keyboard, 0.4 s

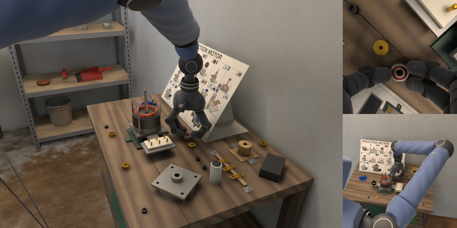R 60 520 819, 0 100 0, -90 0 43, 21, tips 0 -24 159, 15 19 160, -15 20 161. Base. Camera 542, 0 47 88, 100 0 0

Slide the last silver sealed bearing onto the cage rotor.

> r44 x15
